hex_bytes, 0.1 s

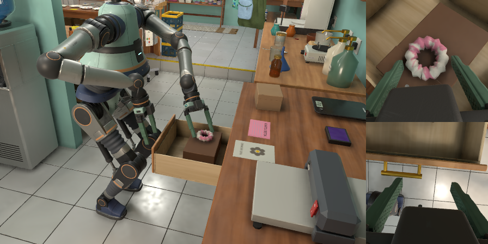R -106 637 1020, 25 97 -5, -26 1 -97, 80. L 109 656 1088, 31 77 -56, -87 0 -49, 80. Camera 746, 2 49 87, 100 -4 0

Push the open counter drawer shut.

80080080080080080000083F7FF77D800800800018
